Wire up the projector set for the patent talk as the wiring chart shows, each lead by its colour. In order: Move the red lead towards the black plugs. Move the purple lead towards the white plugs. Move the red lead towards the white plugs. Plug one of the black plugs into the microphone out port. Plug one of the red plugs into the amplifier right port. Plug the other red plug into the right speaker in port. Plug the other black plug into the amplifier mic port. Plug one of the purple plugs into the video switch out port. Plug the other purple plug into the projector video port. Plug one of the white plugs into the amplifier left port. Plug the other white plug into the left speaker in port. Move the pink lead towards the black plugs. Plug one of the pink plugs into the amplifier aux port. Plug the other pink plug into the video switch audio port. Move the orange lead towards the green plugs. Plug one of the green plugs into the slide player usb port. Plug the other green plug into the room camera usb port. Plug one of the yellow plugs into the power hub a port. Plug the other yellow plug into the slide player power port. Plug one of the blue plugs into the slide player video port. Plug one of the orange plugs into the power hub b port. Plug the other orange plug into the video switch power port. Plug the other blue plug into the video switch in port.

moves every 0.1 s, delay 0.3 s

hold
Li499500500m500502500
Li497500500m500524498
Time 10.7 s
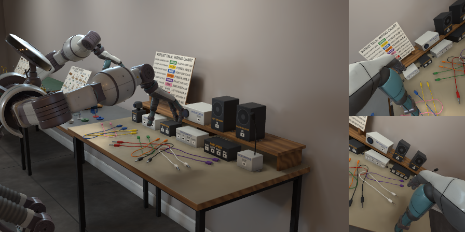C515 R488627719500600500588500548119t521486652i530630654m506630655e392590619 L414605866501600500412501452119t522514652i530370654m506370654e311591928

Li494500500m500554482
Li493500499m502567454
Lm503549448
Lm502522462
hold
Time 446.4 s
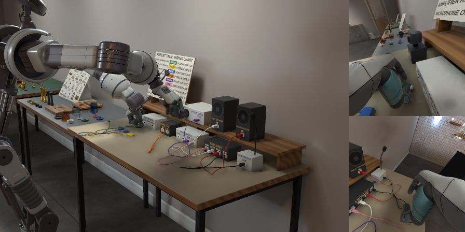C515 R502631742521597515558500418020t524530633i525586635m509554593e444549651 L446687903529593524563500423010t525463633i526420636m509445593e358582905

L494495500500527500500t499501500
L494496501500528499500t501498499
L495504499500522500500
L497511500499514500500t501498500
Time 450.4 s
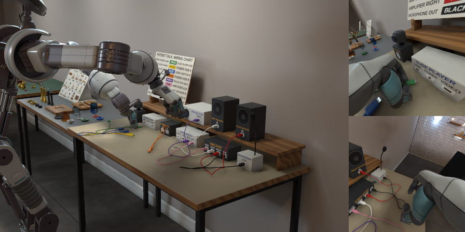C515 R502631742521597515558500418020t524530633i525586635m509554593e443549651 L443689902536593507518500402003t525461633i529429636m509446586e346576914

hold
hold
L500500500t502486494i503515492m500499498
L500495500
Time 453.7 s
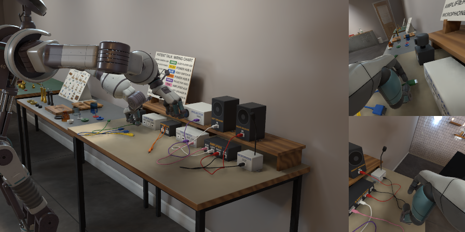C515 R502631742521597515558500418020t524530633i525586635m509554593e444549651 L442684901517595527569508428004t524461633i527430636m509443578e361583902

L506500505t502487494i503514492
L504500502
Lt502485493i503515490m500501501
Lt502482491i503518488
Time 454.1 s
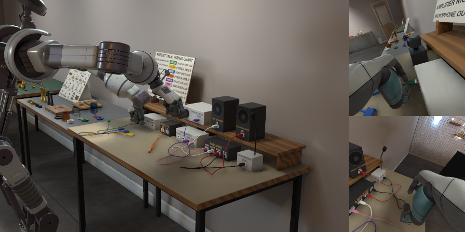C515 R502631742521597515558500418020t524530633i525586635m509554593e444549651 L447684905516595526569508428004t524461633i527430636m509443578e363583901

Lt503479490i504521486
L502501501t503477488i505523484
Lt504474486i505526481
Lt504473485i505527480
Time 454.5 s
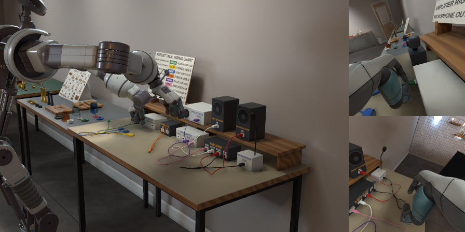C515 R502630742521597515558500418020t524530633i525586635m509554593e443549651 L447683905516595526569508428003t524460633i528429637m509444579e363583901

Li506527480
hold
L502500501501500501500
L503500500504500503500
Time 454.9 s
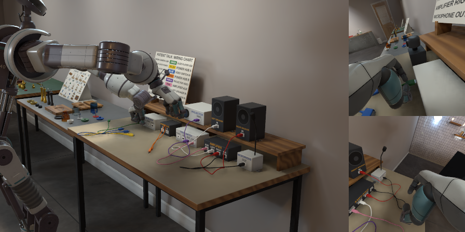C515 R502630742521597515558500418020t524530633i525586635m509554593e443549651 L447684905516595526569508428003t524460633i527429637m509444579e363583901

L504500500505500504500
L504500501505500504500
hold
L503500502499500499500
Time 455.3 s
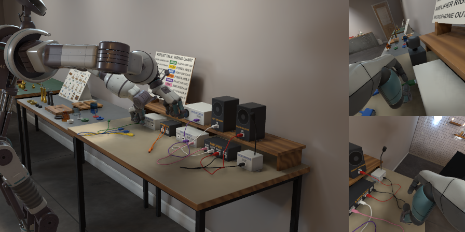C515 R502630742521597515558500418020t524530633i525586635m509554593e443549651 L447684905514595529568512428003t524460633i527429637m509444579e365583899

L502501503495500496500
L502500504493500494500
L502500503492500494500
L503500503493500495500
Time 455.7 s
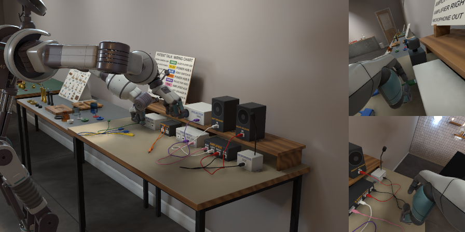C515 R502630742521597515558500418020t524530633i525586635m509554593e443549651 L447683905513594531568514428003t524460633i527429637m509444579e365583899

L503500502495500497500
L504500502500500500500
L504500501503500502500
L505501501505500503500
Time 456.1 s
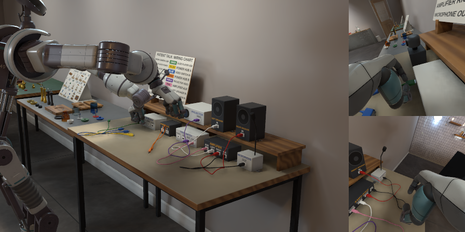C515 R502630742521597515558500418020t524530633i525586635m509554593e443549651 L447684905520596521569502428003t524460633i527429637m509444579e360582903

L504500502504500503500
L504500502
hold
hold
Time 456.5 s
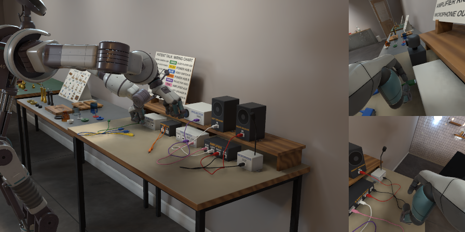C515 R502630742521597515558500418020t524530633i525586635m509554593e443549651 L447684905518595525569506428003t524460633i527429637m509444579e362583901

hold
L504500502501501500500
L505500502503501502500
L506500503504500503500
L508500504504500503500
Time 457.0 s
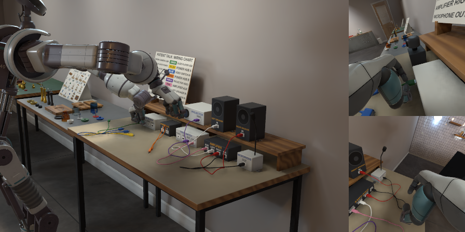C515 R502630742521597515558500418020t524530633i525586635m509554593e443549651 L447684905516595526569508428003t524460633i527429637m509444579e363583900

L509500505
L509500505498500499500
L508501505494500496500
L508501505493500495500
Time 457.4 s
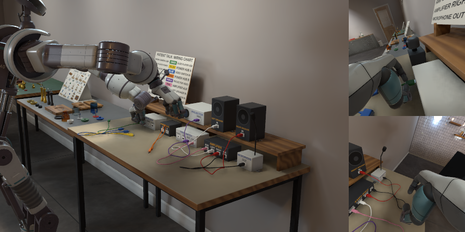C515 R502630742521597515558500418020t524530633i525586635m509554593e443549651 L448683906514594530568513428003t522460633i527429637m509444579e366583898

L509500505494500495500
L508500504497500498500
L508501503500501501500
L508502502504501503500
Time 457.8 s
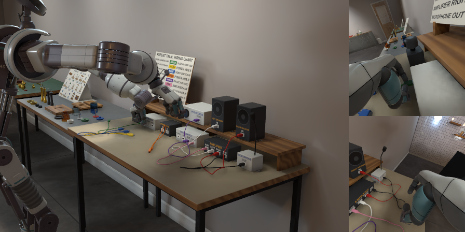C515 R502630742521597515558500418020t524530633i525586635m509554593e443549651 L450684907518595524569505428002t521459633i527429637m509444579e363583901

L508502502505500503500
hold
L505501501
L502501500
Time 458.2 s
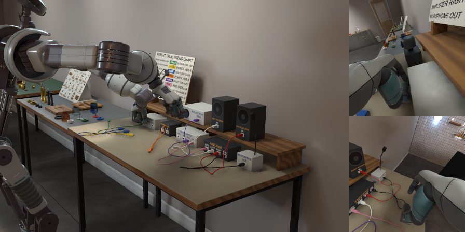C515 R502630742521597515558500418020t524530633i525586635m509554593e444549652 L451684908517595525569507428002t521459633i527429637m509444579e365583898

L500501498
hold
hold
hold
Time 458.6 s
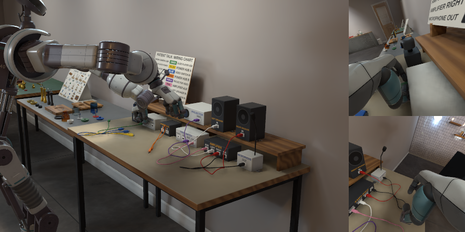C515 R502630742521597515558500418020t524530633i525586635m509554593e443549651 L452683908516595527569509428002t521459633i527429637m509444579e365583898

L499501497
L497501496
L493501493
L489501491
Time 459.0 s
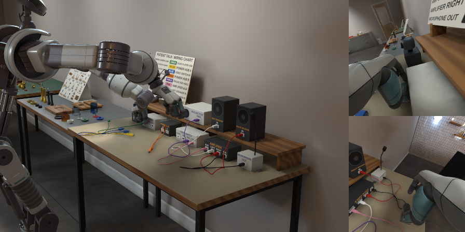C515 R502631742521597515558500418020t524530633i525586635m509554593e444549651 L452683908516595527569509428002t522459633i527429637m509444579e365583898

L485500489t505475486i505526480m500500499
L483499489t505479489i505523484m500499498
L484499489t504483491i504520486m500499497
L487499491t503486493i503516489
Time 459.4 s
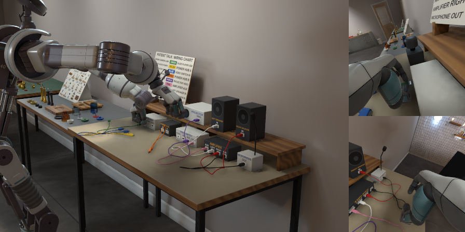C515 R502631742521597515558500418020t524530633i525586635m509554593e443549651 L448684905516595527569509428002t522459633i527429637m509444579e363583900

L491500494t503488495i503515491m500500499
L495500496m500500501
L498501498t503488494i503514491m500500502
hold
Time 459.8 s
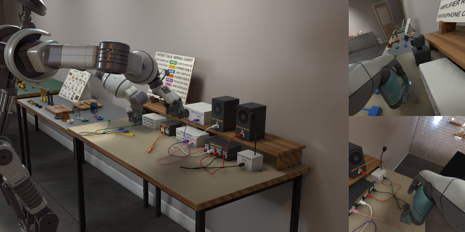C515 R502631742521597515558500418020t524530633i525586635m509554593e443549651 L442683901516595527568509428003t522460633i527429637m509444576e361583902

hold
hold
L500500500500503500500
L500500501500507499500
L500501502500514497500
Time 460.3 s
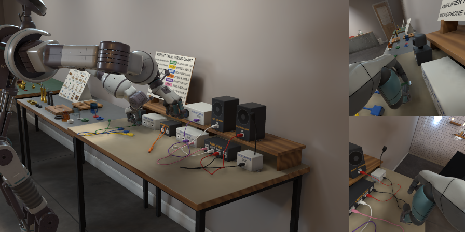C515 R502631742521597515558500418020t524530633i525586635m509554593e443549651 L442684901516595527569509428004t522461633i527429637m509443578e360583903

L501502503499521496500
L502503504498528494500t503486494i503515491
L502503505497532494500t503483492i504518489m500501501
L501506504497528495500t503480490i504520486
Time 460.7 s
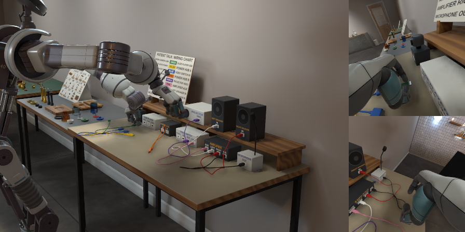C515 R502631742521597515558500418020t524530633i525586635m509554593e443549651 L442684901522595525559508419004t522461633i527429637m509443578e356580906

L501509502497521496500t504477488i505522484
L502510501498512497500t505475487i506525482
L501508500t505473485i506527480
Lt505474486i506526481
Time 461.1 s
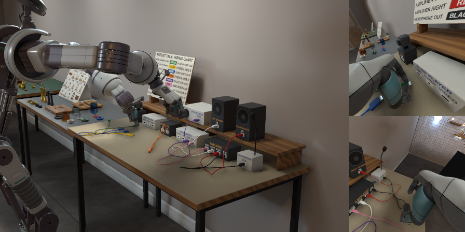C515 R502630742521597515558500419020t524530633i525586635m509554593e443549651 L443686902534593511524502403003t522460633i528429637m509444579e346576914

L500504500t504478488i505522484m500499499
Lt504477487i505524483
Lt505474485i506526481
Lt505473484i506527480
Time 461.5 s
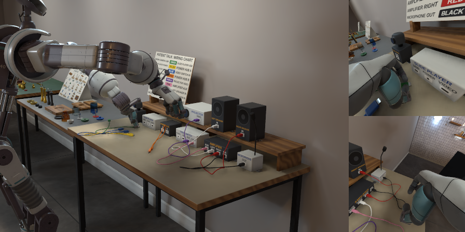C515 R502631742521597515558500418020t524530633i525586635m509554593e444549651 L444688902537593507517501401003t521460633i527429637m509444579e345576915

L501501500m500501501
hold
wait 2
L500500500
hold
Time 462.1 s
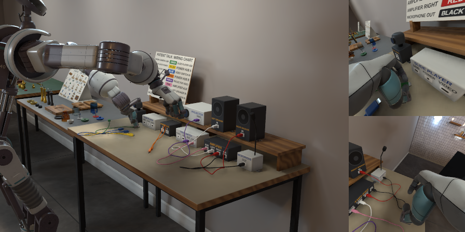C515 R502631742521597515558500418020t524530633i525586635m509554593e444549651 L444688902537593507517500401003t522460633i527429637m509444579e345576915

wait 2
Lt503480490i504520487
L500502500t501494498i501506497
L500504500t500501500i500499500
hold
Lt500501500
Lt500502500i500498500
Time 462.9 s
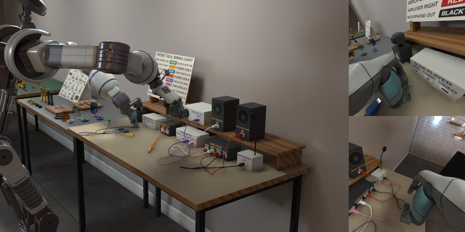C515 R502630742521597515558500418020t524530633i525586635m509554593e443549651 L444688902537593507517501401003t522460633i527429637m509444579e345576915

Lt500504500i500496500
Lt501508500i499490499m500501505
Lt502509500i499490498m500500507
Lt502503500i499494499m500500507
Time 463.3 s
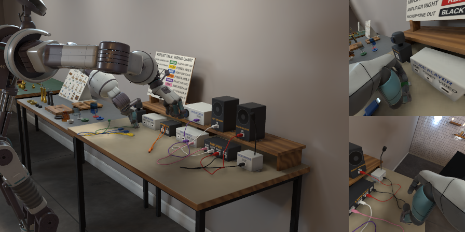C515 R502631742521597515558500418020t524530633i525586635m509554593e444549651 L444688902537593507517500401005t522462633i527428637m509444579e345577914

Lt501498500m500500508
L500500500t501496500i500501500m500500507
Lt500497500m500501505
hold
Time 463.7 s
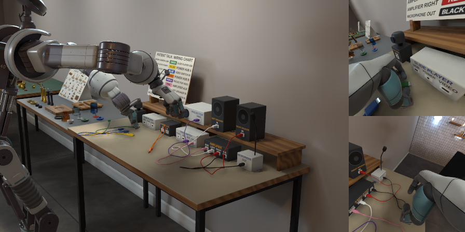C515 R502631742521597515558500418020t524530633i525586635m509554593e443549651 L444689902537593507517501401017t524469633i526418635m509445586e345577914

Lm500500501
L498501500
L495501499500499500500
L490502497500498500500
L487503496500497500500
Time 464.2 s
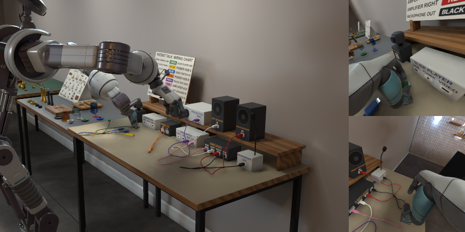C515 R502631742521597515558500418020t524530633i525586635m509554593e443549651 L444689902537593507517500401012t524465633i526419635m509446592e345577914

L485503496500496500500
L486503496
L490505497500498500500
L495506499
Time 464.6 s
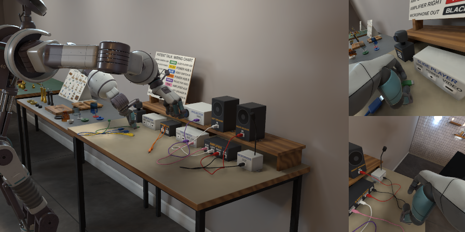C515 R502631742521597515558500418020t524530633i525586635m509554593e443549651 L440689901537593508520500402012t524465633i526419635m509445593e343578915

Lt499500501i499500500
hold
hold
hold
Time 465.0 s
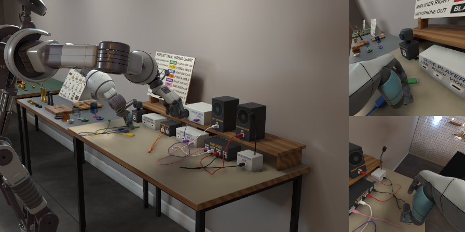C515 R502631742521597515558500418020t524530633i525586635m509554593e443549651 L437690900537593509523500403011t526464632i526419635m509445593e342578916

L499505501500501500500t497501502i499499501
L499504502500503500500
L498503503500506501500t496502502
L498503505500508501500i499499501
L498503505500508500500
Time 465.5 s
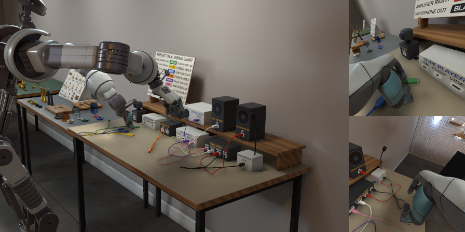C515 R502631742521597515558500418020t524530633i525586635m509554593e444549651 L437689900537593508521500402011t526464633i526419635m509445593e341578916

L498504505500506500500
hold
hold
Lt497500501
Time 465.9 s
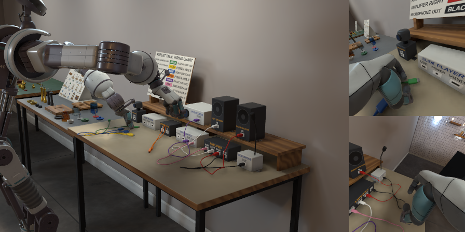C515 R502631742521597515558500418020t524530633i525586635m509554593e443549651 L436689901537593504512500401013t524465633i526419635m509445593e338576918

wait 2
Lt499497500i500504500
Lt500495500i501505500
Li501505500
Li501505500
Li500505500
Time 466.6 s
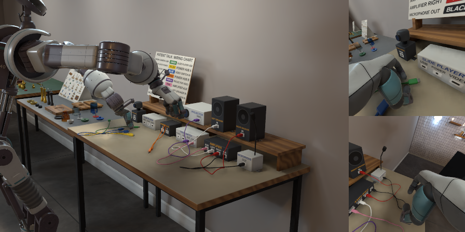C515 R502631742521597515558500418020t524530633i525586635m509554593e443549651 L436689901537593504511500401011t524464633i526421636m509445593e338576918

Li500505500
Lt499498500i500505500
Lt499497500i500505500
Lt499496500i500505500
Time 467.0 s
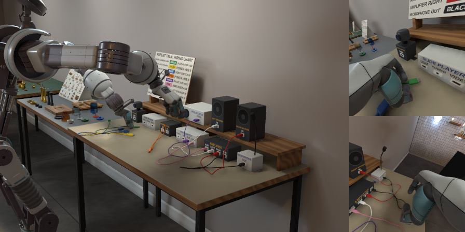C515 R502631742521597515558500418020t524530633i525586635m509554593e443549651 L436689901537593504511500401004t525461633i527427635m509445593e338576918

Lt499496501i500504500
Lt500497499i501504498
Lt501486494i503513492m500500497
Lt502479489i504519487m500501496
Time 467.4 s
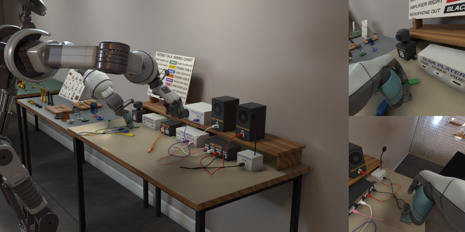C515 R502631742521597515558500418020t524530633i525586635m509554593e443549651 L436689902537593504511500401000t525458632i527433635m509445593e338576918

Lt502481491i504517489
Lt502480490i504519488m500500496
Lt502479489m500500496
Lt503478488i505520486m500500496
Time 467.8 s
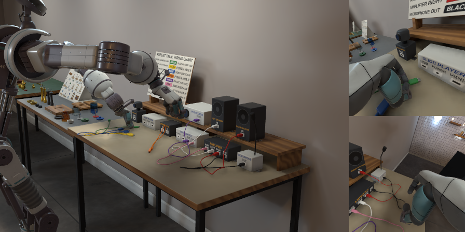C515 R502631742521597515558500418020t524530633i525586635m509554593e443549651 L436690901537593504511500401000t525455632i528435635m509446589e338576918

Lt503477487i505521485m500500496
hold
Lt503476486i505522484m500499497
L501504501
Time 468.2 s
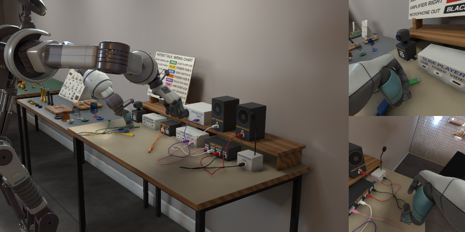C515 R502631742521597515558500418020t524530633i525586635m509554593e443549651 L436689901537593504511500401000t525455633i528435635m509446585e338576918

Li505523483m500499498
Lt503475485m500499498
hold
Lt504474485i506524482
hold
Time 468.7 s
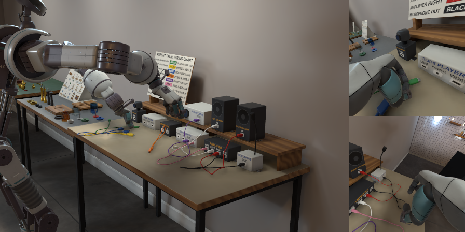C515 R502630742521597515558500418020t524530633i525586635m509554593e443549651 L436689901537593504511500401000t525455633i528435635m509444580e338576918

L500502501t504473484i506525481m500500499
L500497501
L498487500500499500500t504472483i506526480
L496475497501496500500t504473483i506525480m500500499
L493472491501488500500t503477486i505523483m500499498
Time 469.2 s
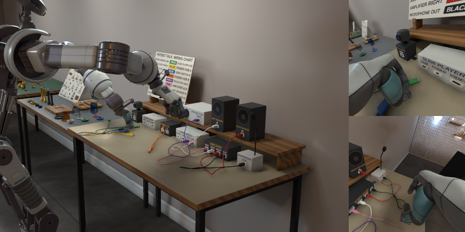C515 R502631742521597515558500418020t524530633i525586635m509554593e443549651 L436689901537593504511500401000t525455633i528435636m509444579e338576918

L491481484502478501500t503481489i505520486m500499497e520500490
L491491480502470501500t502482490i504518487m500500498e530512483
L493498478503467502500t503479488i505521485m500501500e535520478
L496505482503469502500t503476486i505522483
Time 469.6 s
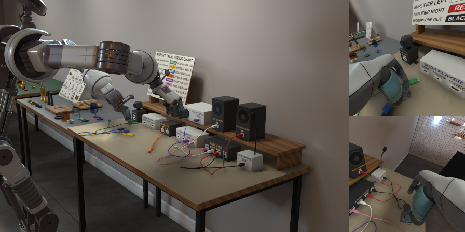C515 R502630743521597515558500418020t524530633i525586635m509554593e443549651 L434680900537593509522501402000t525454634i528435637m509444578e339573918

L500510487503474502500t504474483i506525480m500500502
L503513494502481502500t505472481i507527478
L505512499501490501500
L505509502
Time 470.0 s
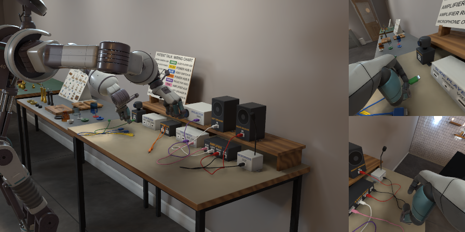C515 R502631742521597515558500418020t524530633i525586635m509554593e444549651 L431680893529592526560504420000t524454634i528436636m509444577e351581910

L503505502t504475484i506524481m500500499
Lt503478487i505521484m500499498
Lt502482489i504518487m500499497
Lt501486492i503515490m500500499
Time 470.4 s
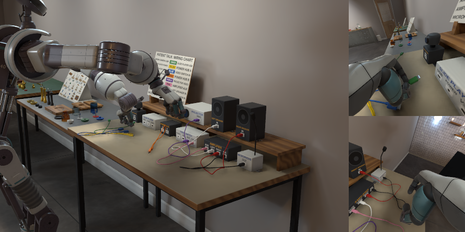C515 R502630742521597515558500418020t524530633i525586635m509554593e443549651 L432684893524592530569505428000t524454634i528436637m509444578e354585906

L500501500t502485492m500501501
hold
hold
hold
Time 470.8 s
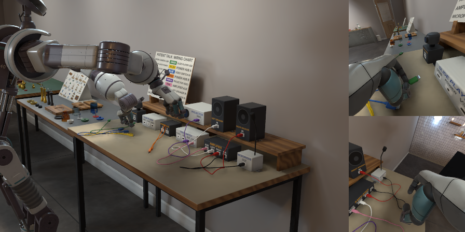C515 R502631742521597515558500418020t524530633i525586635m509554593e443549651 L432684893524592530569505428000t524454634i528436637m509443576e354585907

L501500501499501502500
L503499503498501504500
L506498506496503507500
L509499509495504511500
